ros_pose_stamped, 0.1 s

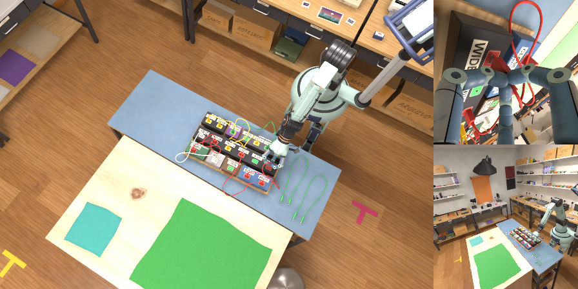R 488 -45 87, 63 1 -77, 77 -1 63, 1, tips 0 -5 130, 8 5 133, -9 5 133. Base. Camera 1089 -25 1626, -34 -18 -92, -51 86 2
pose: {position: {x: 0.4883, y: -0.0447, z: 0.0867}, orientation: {x: 0.666, y: 0.665, z: 0.244, w: 0.233}}
gripper: {position: 0.0007}
thumb: {thumb_x: 0.0000, thumb_y: -0.0050, thumb_z: 0.1299}
index: {index_x: 0.0085, index_y: 0.0051, index_z: 0.1327}
middle: {middle_x: -0.0089, middle_y: 0.0049, middle_z: 0.1332}
base: {forward: 0.0000, left: 0.0000, turn_left: 0.000}

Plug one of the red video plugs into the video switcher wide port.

pose: {position: {x: 0.4881, y: -0.0468, z: 0.0867}, orientation: {x: 0.672, y: 0.660, z: 0.241, w: 0.235}}
gripper: {position: 0.0000}
thumb: {thumb_x: 0.0000, thumb_y: 0.0009, thumb_z: 0.1255}
index: {index_x: -0.0055, index_y: -0.0036, index_z: 0.1207}
middle: {middle_x: 0.0055, middle_y: -0.0031, middle_z: 0.1214}
base: {forward: 0.0000, left: -0.0001, turn_left: 0.000}
